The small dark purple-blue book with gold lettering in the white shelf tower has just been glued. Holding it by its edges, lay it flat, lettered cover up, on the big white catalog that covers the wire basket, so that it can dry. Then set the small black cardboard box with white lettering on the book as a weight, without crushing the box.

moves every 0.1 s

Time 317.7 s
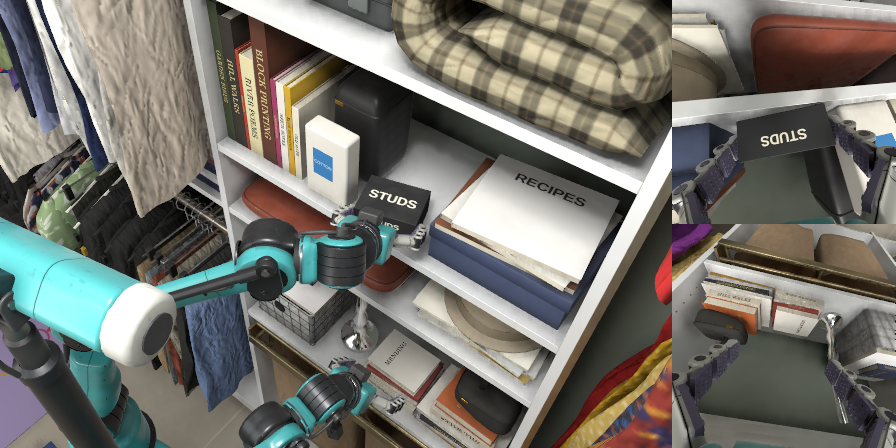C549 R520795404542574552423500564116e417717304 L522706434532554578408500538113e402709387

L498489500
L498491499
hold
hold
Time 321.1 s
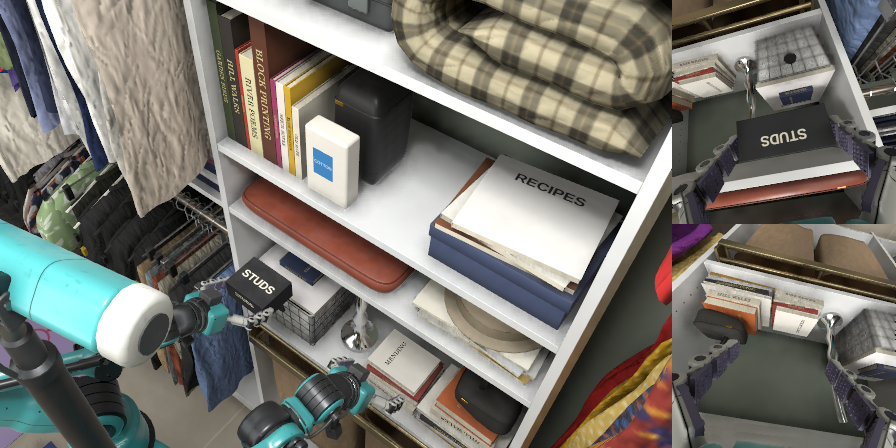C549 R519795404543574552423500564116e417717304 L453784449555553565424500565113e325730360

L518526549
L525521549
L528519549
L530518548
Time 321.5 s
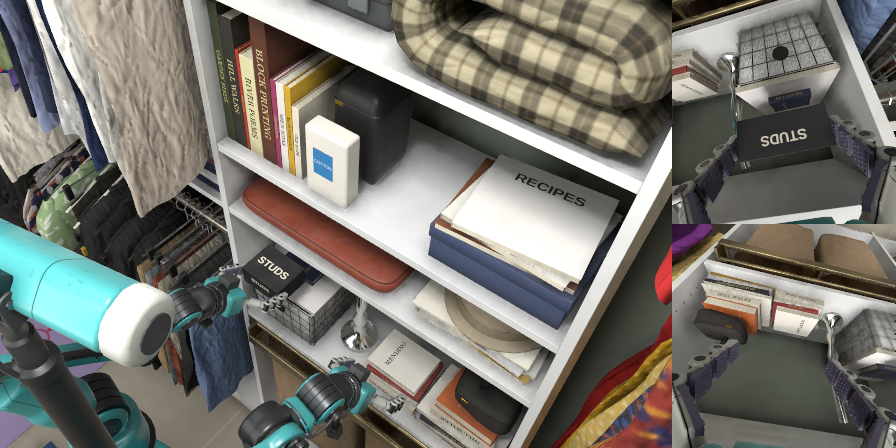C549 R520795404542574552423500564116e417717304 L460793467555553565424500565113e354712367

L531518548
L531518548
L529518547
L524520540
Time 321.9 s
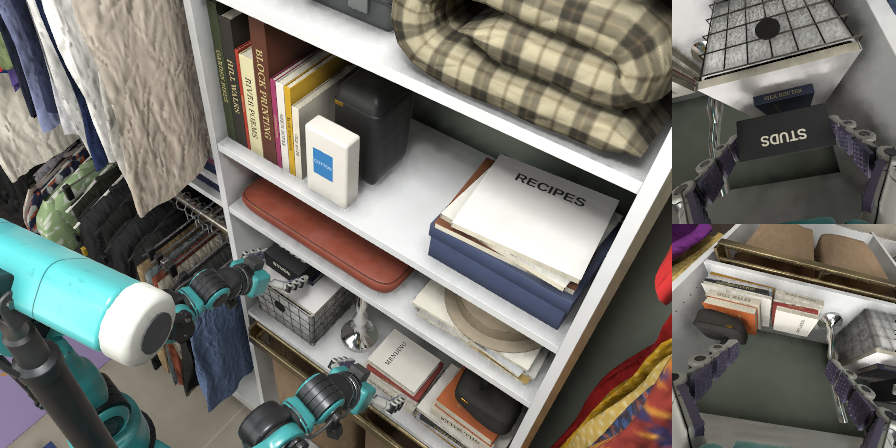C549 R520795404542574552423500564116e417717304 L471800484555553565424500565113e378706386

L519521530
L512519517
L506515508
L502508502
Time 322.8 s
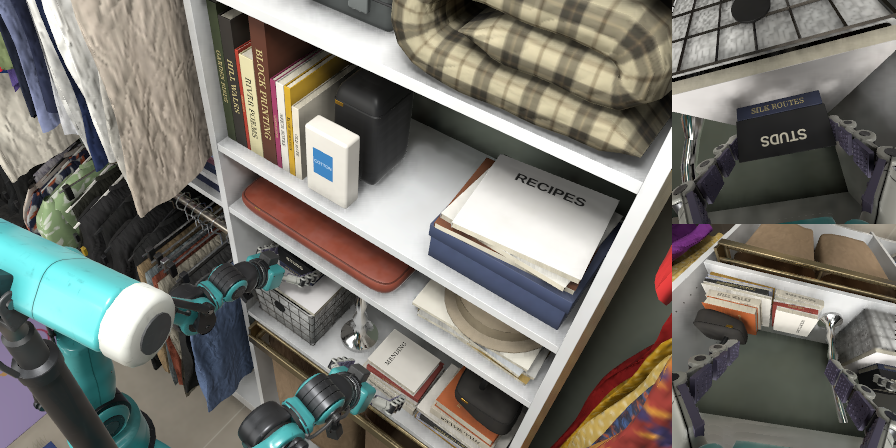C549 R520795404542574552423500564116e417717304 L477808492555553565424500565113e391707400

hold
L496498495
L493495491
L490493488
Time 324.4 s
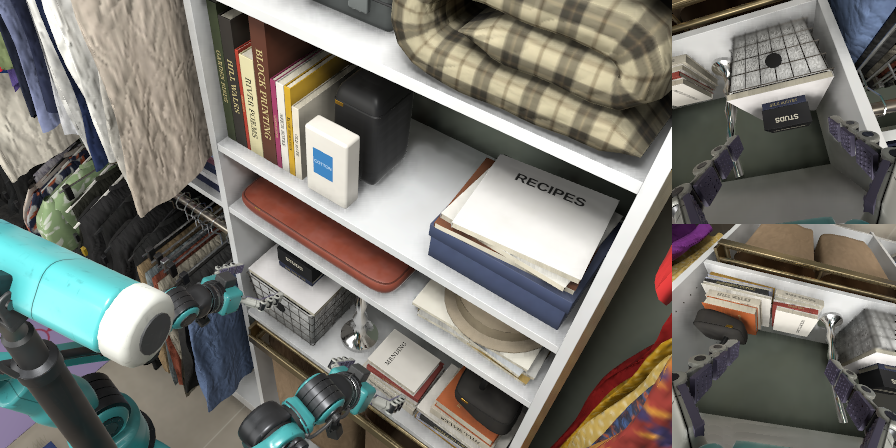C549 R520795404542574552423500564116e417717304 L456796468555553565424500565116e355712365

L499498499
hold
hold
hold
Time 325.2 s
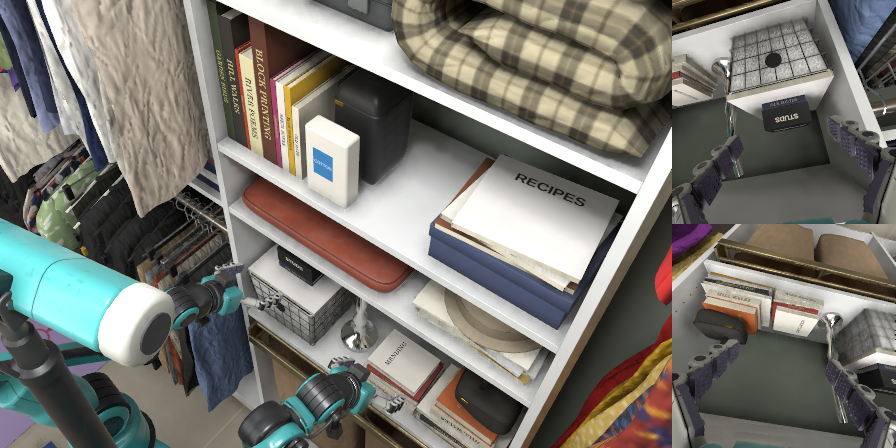C549 R520795404542574552423500564116e417717304 L456796468555553565424500565116e355713365

hold
hold
hold
hold
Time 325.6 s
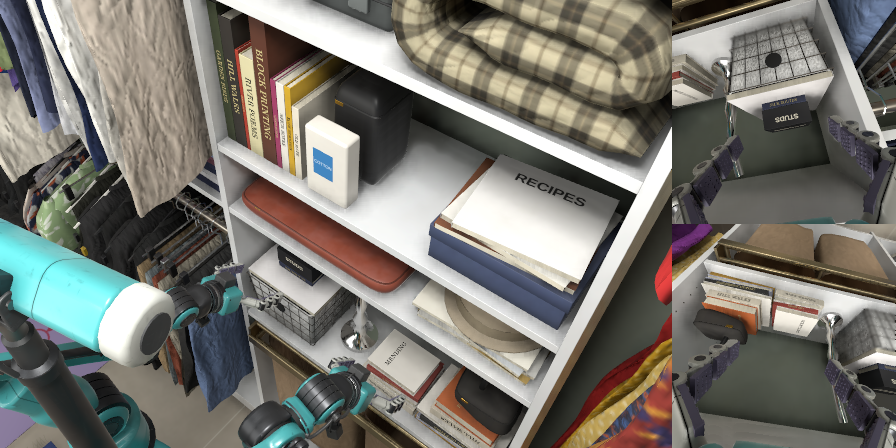C549 R520795404542574552423500564116e417717304 L456796468555553565424500565116e355713365

done
